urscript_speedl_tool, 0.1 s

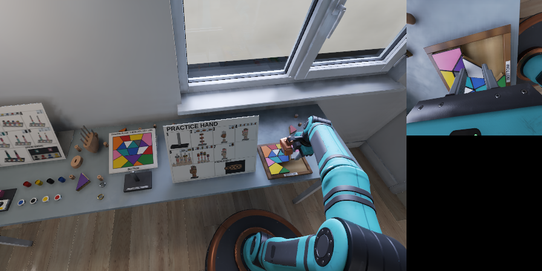R 477 843 479, 0 100 0, 14 0 -99, 36. Camera 898, 1 82 58, 100 -1 0

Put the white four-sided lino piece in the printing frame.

speedl(in_tool([-0.001, 0.001, 0.022, 0.00, 0.00, 0.00]), a=5)
rq_move(176)
